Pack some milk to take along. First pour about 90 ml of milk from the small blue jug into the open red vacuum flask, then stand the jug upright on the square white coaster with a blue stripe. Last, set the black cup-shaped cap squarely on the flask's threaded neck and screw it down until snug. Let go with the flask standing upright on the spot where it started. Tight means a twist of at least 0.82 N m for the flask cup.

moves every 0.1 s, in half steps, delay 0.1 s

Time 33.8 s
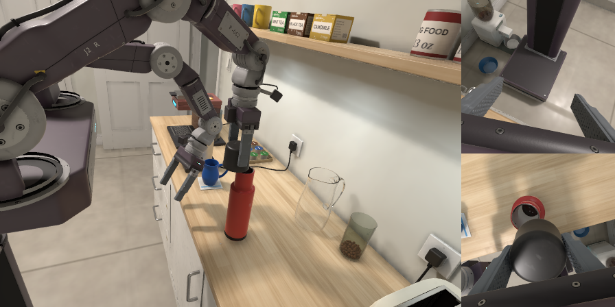C528 R511587410500600499534499406072e467494371 L461639435459581459437507577104e454532447

R495506503 L542492476483442499500
R497504499 L541494479481442500500
L542496484481442500500
L544500487481444500500
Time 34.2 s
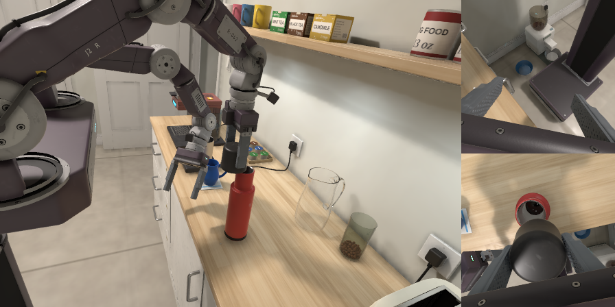C528 R510589412500600500536501407072e466494372 L471638431482574436411515543104e450535455

L545502489481444500500
L548504489481442500500
L549504491482442502500
L550504490482442504500
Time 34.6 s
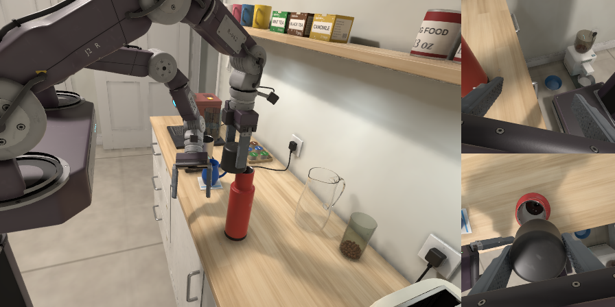C528 R510589412500600500536500407072e466494372 L481638429511565425402517500104e446539461

L554502492480444503500
L557502493480444503500
L558502495480444503500
L554502497482448504500
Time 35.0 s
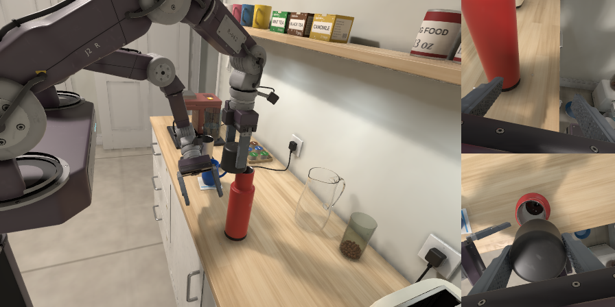C528 R510589412500600500536500407072e466494372 L493639428540555427410511459104e445543462

L548500498483452503500
L541500498488460503500
L532500499489470502500
L522500498494478501500
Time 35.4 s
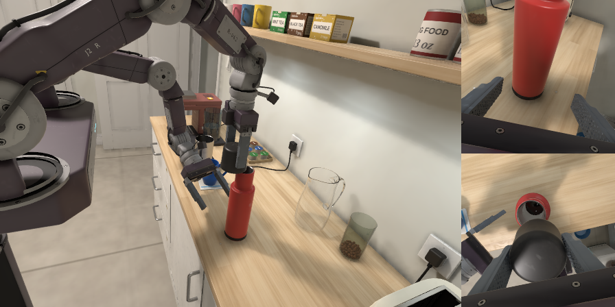C528 R510589412500600500536500407072e466494372 L504639428561548437427503432104e446545460

L513500499496486500500
hold
L501498497500498500500
L499498498
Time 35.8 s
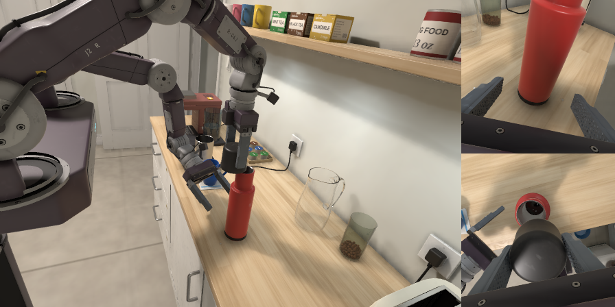C528 R510589412500600500536500407072e466494372 L506639428566547441433500426104e447546459

hold
hold
hold
R498498497 L500498496
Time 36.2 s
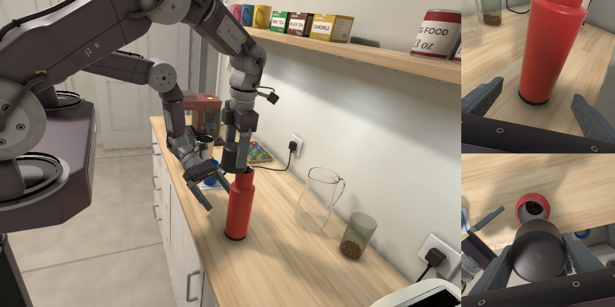C528 R510589412500600500536500407072e466494372 L506639428566547441434500425104e447546459

R500498496
hold
hold
hold
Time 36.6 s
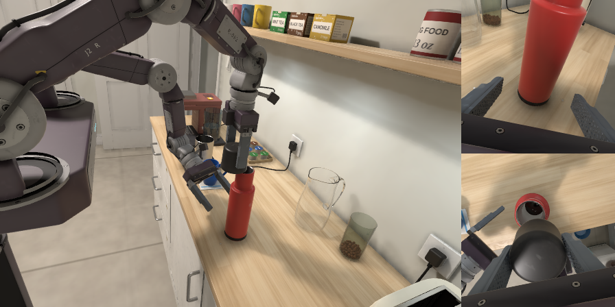C528 R510589411500600500536501407072e466494372 L507639428566547441434500425104e447546458

L505500492
L510504486
L521510477
L530514469
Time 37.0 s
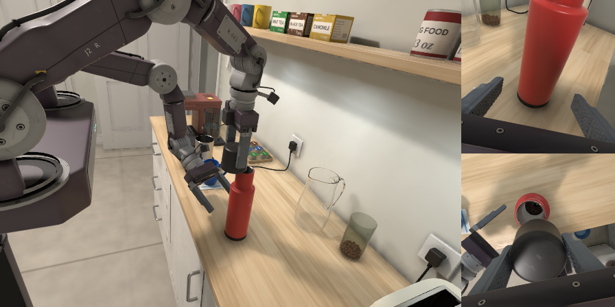C528 R510589412500600500536500407072e466494372 L508640426566547441433500425104e448547457

L539518464
L540516461
L538512462
L534508467
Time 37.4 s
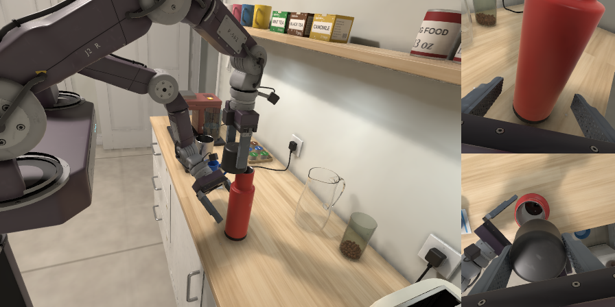C528 R510589411500600500536500407072e466494372 L517644419566547441433500426104e450552450

L528504473
L523502476
L516500483
L510500489
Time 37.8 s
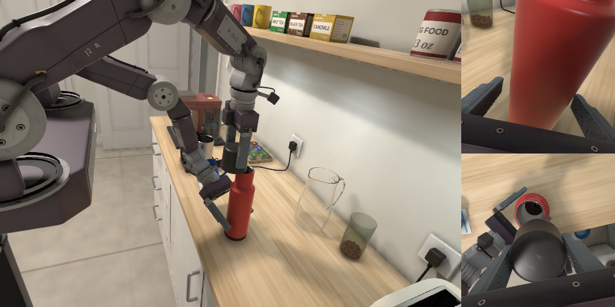C528 R510589411500600500536500407072e466494372 L523645413566547441433500426104e452555444

hold
hold
hold
L499498498500500500460
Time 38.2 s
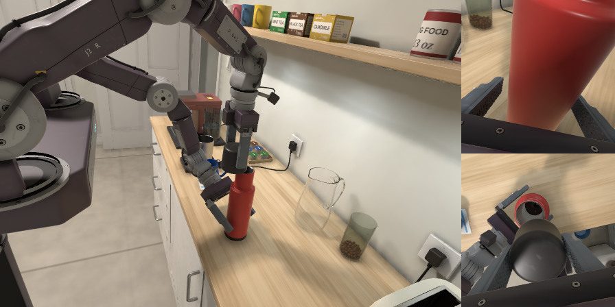C528 R510589411500600500536501407072e466494372 L524646413566547441433500425104e452556443

L499498498500500500460
L496498498500500500460
L497498499500500500476
hold
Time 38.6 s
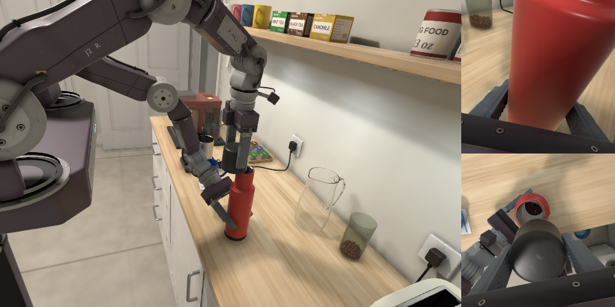C528 R511589411500600500536501407072e466494372 L524646413566547441433500425074e452556443

hold
hold
hold
hold
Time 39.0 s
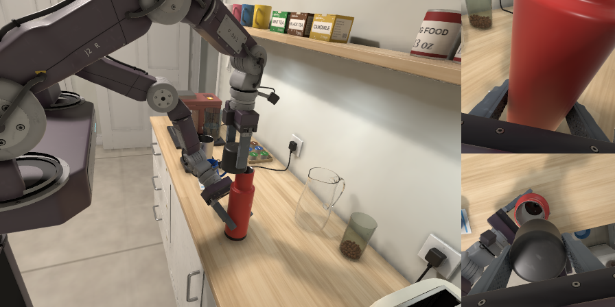C528 R510589411500600500536501407072e466494372 L524646413566547441433500425074e452556443

L496498500
hold
hold
hold
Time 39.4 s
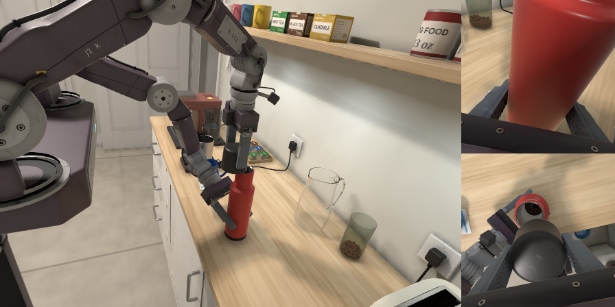C528 R511589411500600500536501407072e466494372 L524646413566547441433500425074e452556443

R507498503
R518500510
R531502516
R539504521
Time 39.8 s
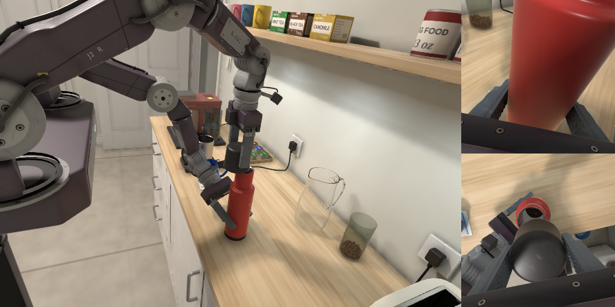C528 R513589413500600500536500407072e468497373 L524646413566547441433500425074e452556443

R532508518
R520512509
R509508504
R500506500499500498500
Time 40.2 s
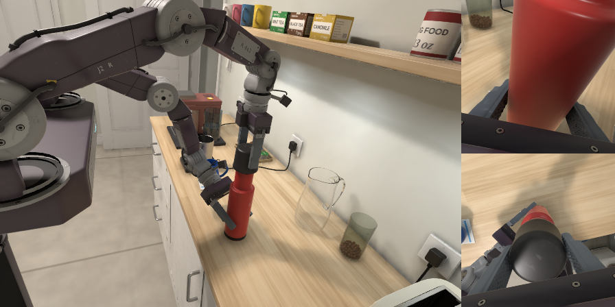C528 R520591416499600500536500407072e472506376 L524646413566547441433500425074e452556443

R497506499
R497506499
R497504499
R497504499
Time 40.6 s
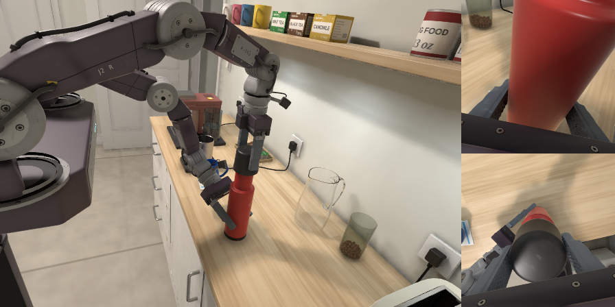C528 R520592416500600500536500407072e473508376 L524646413566547441433500425074e452556443

R496502498
R496500498
R498500497
R500502496
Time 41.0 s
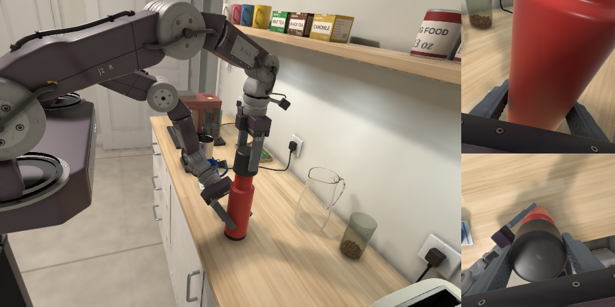C528 R520593416500600500536500407072e473508376 L524646413566547441433500425074e452556443

R499504498
R497504499
R497502499
hold
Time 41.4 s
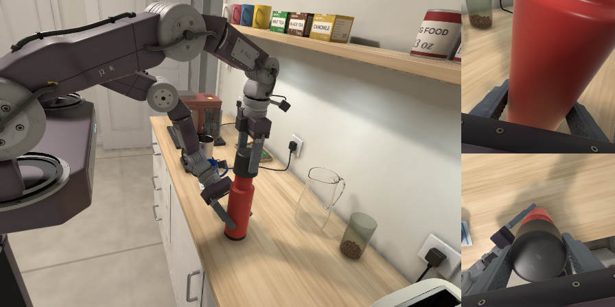C528 R520594416500600500536500407072e473508376 L524646413566547441433500425074e452556443

hold
R496506498
R496516498
R497528499
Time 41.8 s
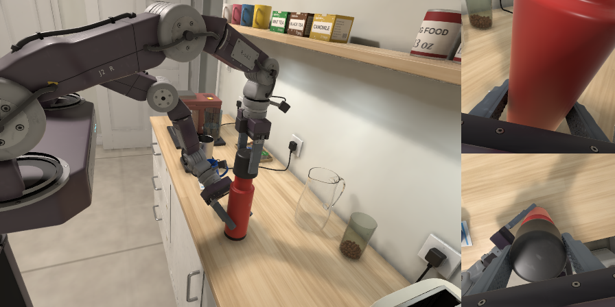C528 R520596416500600500536500407072e473508376 L524646413566547441433500425074e452556443

R499536498
R499538498
R497532499
R497520499
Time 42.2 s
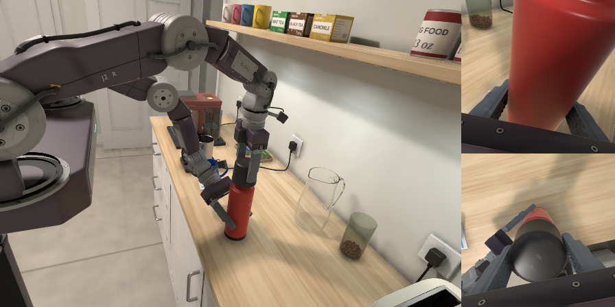C528 R520603416500600500536500407072e474512377 L524646413566547441433500425074e452556443

R497510499502504499500
R498504497502522499500
R499502498500546500500
R499502498500576500500
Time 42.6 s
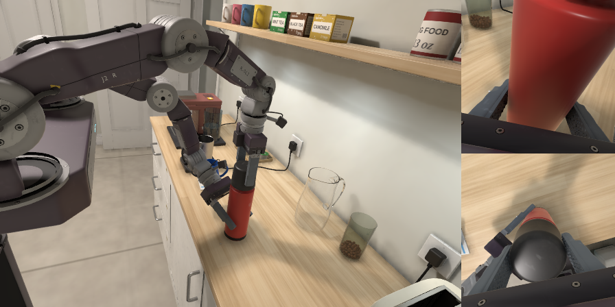C528 R519605416500600500526500403072e474513378 L524646413566547441433500425074e452556443

R499502498500598500500
R499502498500606500500
R499502498500608500500
R499502498500610500500
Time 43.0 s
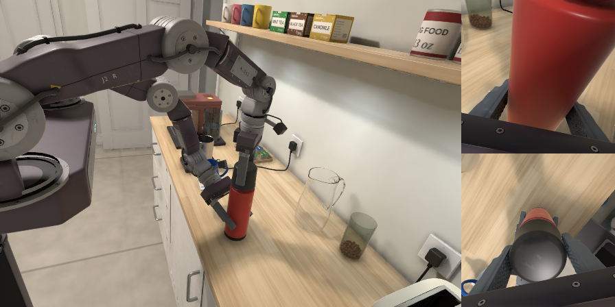C528 R520605416500600500458500409072e474514378 L524646413566547441433500425074e452556443

R498502497500610500500
R498502497500610500500
R499502498500610500500
R499502498500610500500
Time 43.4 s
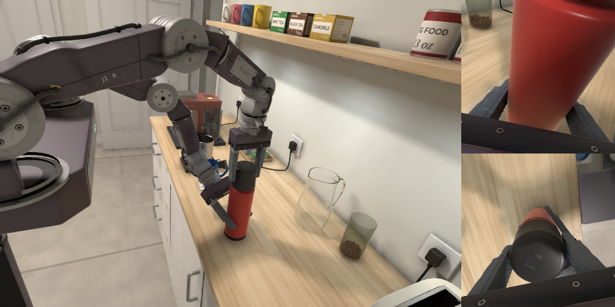C528 R520606416500600500406500467072e474513378 L524646413566547441433500425074e452556443

R499502498500610500500
R499502498500610500500
R499502498500610500500
R498502497502610499500
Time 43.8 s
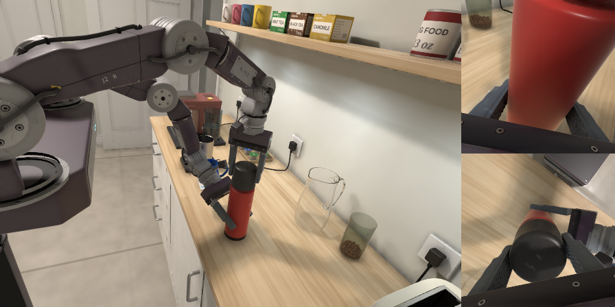C528 R520606416500600500411500545072e474514378 L524646413566547441433500426074e452556443

R496502498502610499500
R499502498500610500500
R499502498500610500500
R499500498502610499500
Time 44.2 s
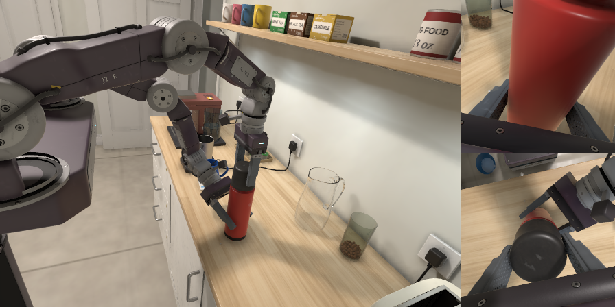C528 R520606416500600499470500595072e474514378 L524646413566547441433500426074e452556443

R499500498502610499500
R499500498500610500500
R499500498502610499500
R499500498502608499500
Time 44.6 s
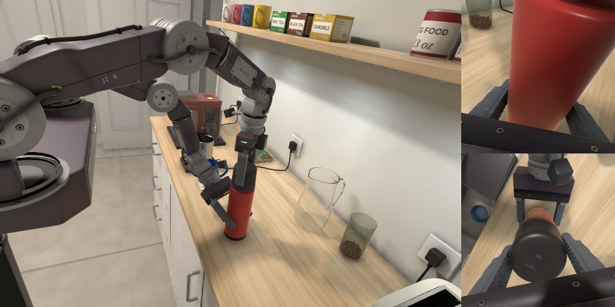C528 R520606416500600500548501588072e474514378 L524646413566547441433500426074e452556443

R499500498502608499500
R499500498500608500500
R499500498500610500500
R499500498502610499500
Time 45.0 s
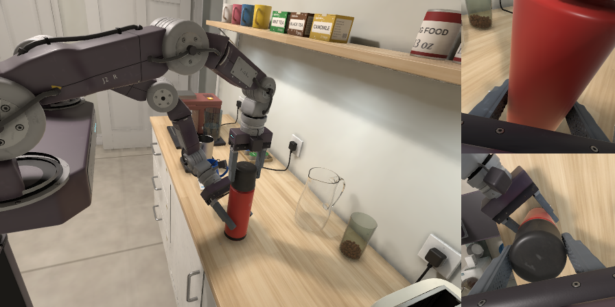C528 R520606416500600500596501527072e474514378 L524646413566547441433500426074e452556443

R499500498502604499500
R499500498500586500500
R500500500500564500500
R499500498499534498500
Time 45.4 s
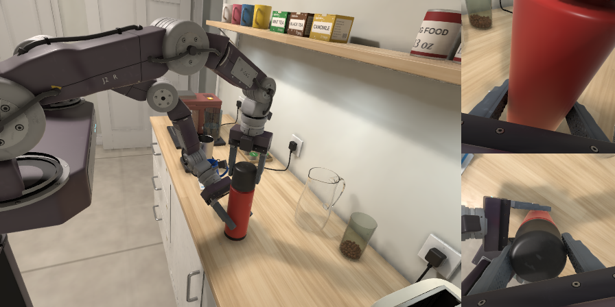C528 R520606416499600500591501459072e475514378 L524646413566547441433500426074e452556443

hold
R499500498502502499500
hold
hold
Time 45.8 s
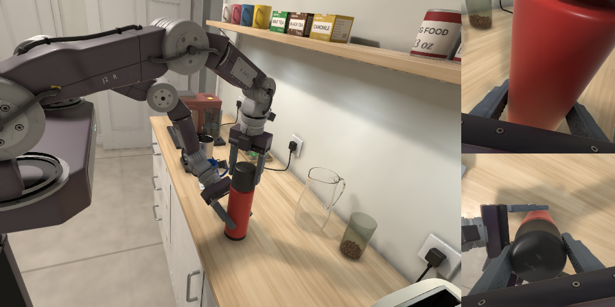C528 R520606416500600500587500451072e475514378 L524646413566547441433500426074e452556443

R499498498
R499498498499500498514
hold
R499496498
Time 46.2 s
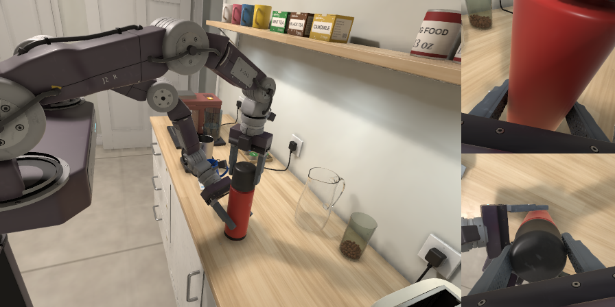C528 R520606416500600500587500450072e474514378 L524646413566547441433500425074e452556443

hold
R497498499500492500500
R497500499500458500500
R496500498500422500500
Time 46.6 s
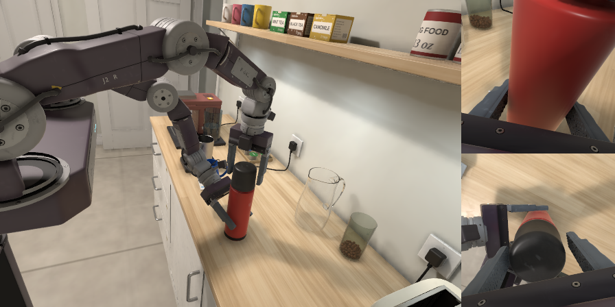C528 R520606416500600500590500456086e474514378 L524646413566547441433500425074e452556443

R496498498502402499500
R499498498502398499500
R499498498500400500500
R499498498500406500500
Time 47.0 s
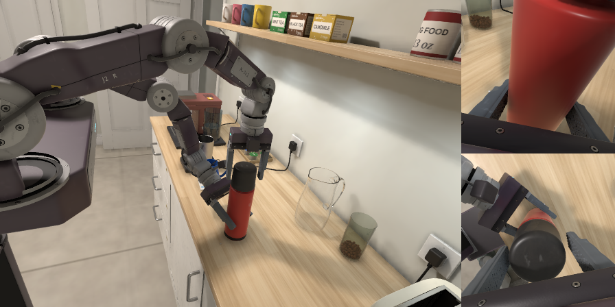C528 R520606416500600500597500524086e474513378 L524646413566547441433500425074e452556443

R496498498500440500500
R496498498500478500500
hold
R499498498500502500464
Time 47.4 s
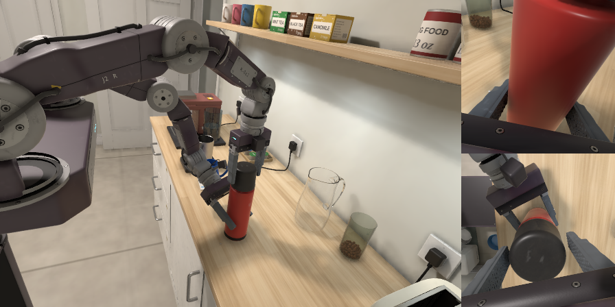C528 R520606416500600500582500557086e474514378 L524646413566547441433500425074e452556443

hold
R496498498500500500500
hold
hold
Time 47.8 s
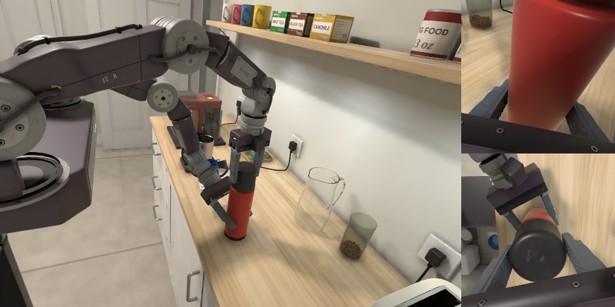C528 R520606416500600500582500557073e474514378 L524646413566547441433500425074e452556443

hold
R499498498500502500500
R499498498500510500500
R499500498500520500500
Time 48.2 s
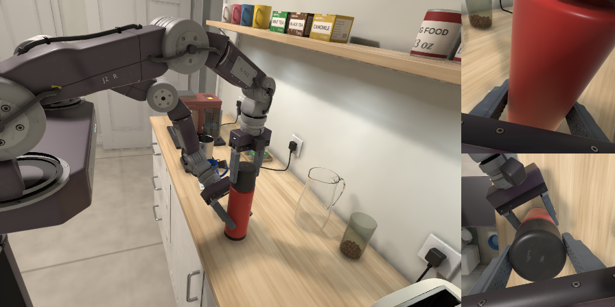C528 R520606416500600500583500556073e474514378 L524646413566547441433500425074e452556443

R497500499500530500500
R497500499500540500500
R497500499500544500500
R499500498502544499500
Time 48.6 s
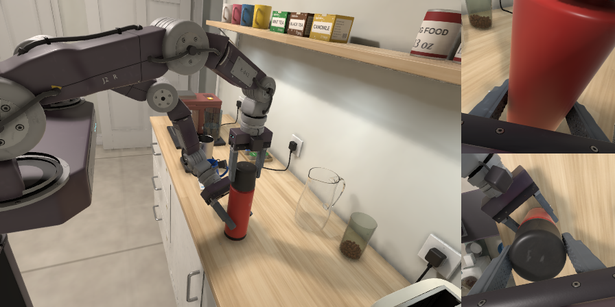C528 R520606416500600499594500534073e474514378 L524646413566547441433500426074e452556443

R499500498502546499500
R499500498500548500500
R499500498500550500500
R499500498502550499500
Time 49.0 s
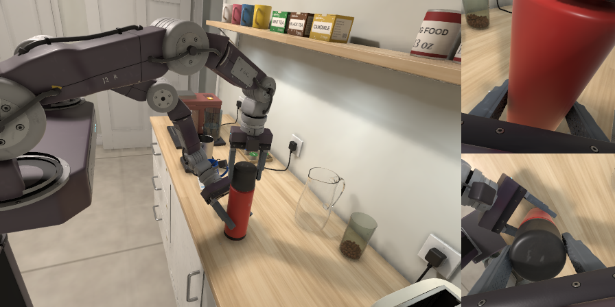C528 R520606416499600499600501505073e474514378 L523645413564547440431500427074e452557444

R501500497502544499500
R501500497501532497500 L502500499
R502500499501522497500
hold
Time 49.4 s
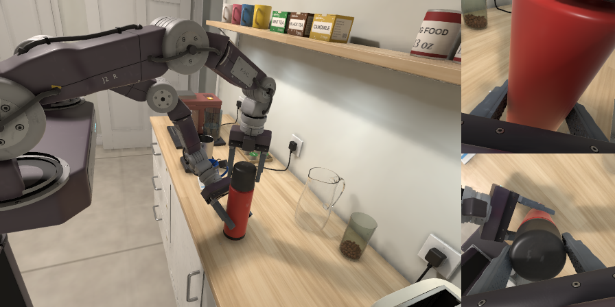C528 R519606416499600500599501484073e474514378 L523645413563547439430500428073e452557444

hold
R502500496501510497523
hold
hold
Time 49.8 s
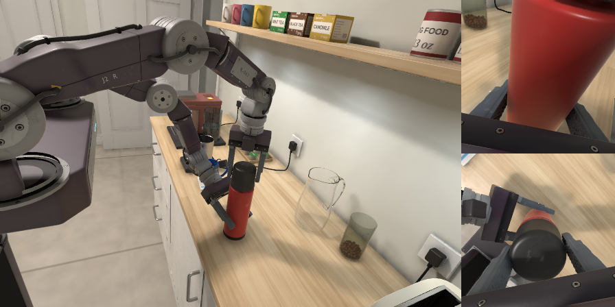C528 R519606416499600500598501482073e474514378 L523645413563547439430500428073e452557444

hold
hold
hold
hold
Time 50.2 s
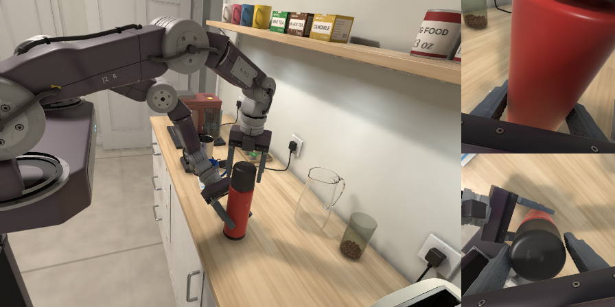C528 R519606416499600500598501481093e474514378 L523645413565547440432500427073e452557444

R499498498
R498496501 L499500498500500500531
R497486499
R499470498 L498498501
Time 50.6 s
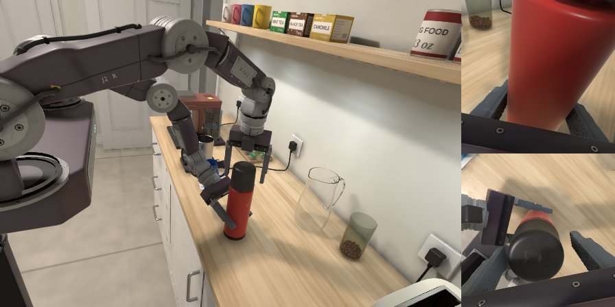C528 R520606416500600500598500478096e474514378 L523645413566546441433500425073e452557443

R499448498 L490498506
R498428497 L479494515
R496418498 L460488530
R496420498 L445482544500500500500
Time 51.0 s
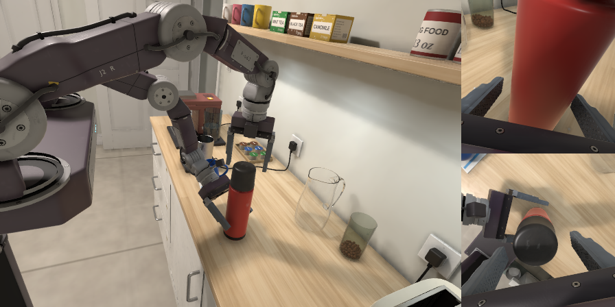C528 R520594416500600500598500478096e473508376 L521645415566547441433500425104e452555445

R496438498 L437472553
R496462498 L434462557
R499482498 L433458555
R499494498 L439458550
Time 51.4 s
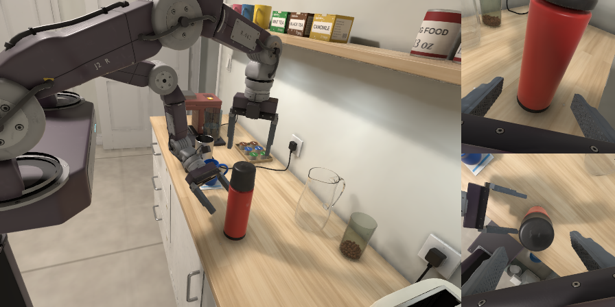C528 R520582416500600500598500478096e471504375 L507639427567547442434500425104e448547456

R498498497 L452466537
L467476523
L483488511
hold
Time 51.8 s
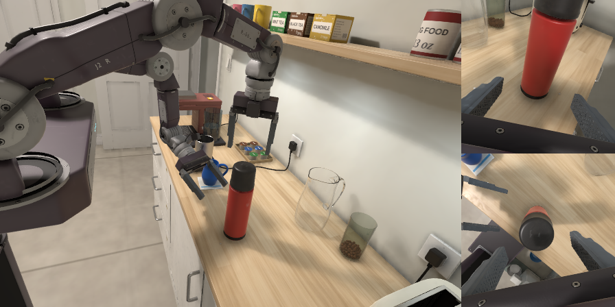C528 R520582417500600500598500478096e471504375 L499633435566547442434500425104e443539465

hold
hold
hold
hold
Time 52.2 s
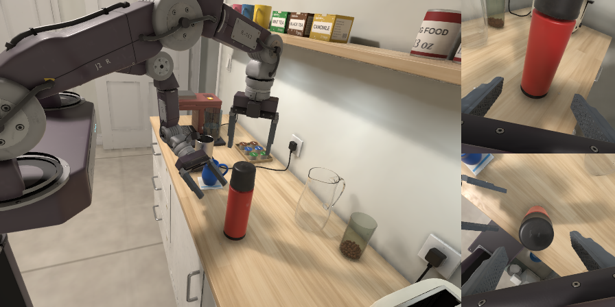C528 R520582416500600500598500478096e471504375 L499633435566547441434500425104e442539466

L500498496
hold
hold
hold
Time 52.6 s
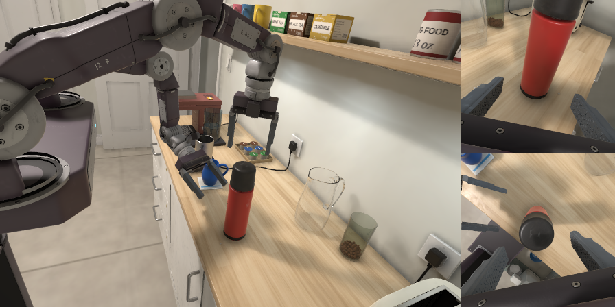C528 R520582416500600500598500478096e471504375 L499633435566547441433500425104e443539466

hold
hold
hold
hold
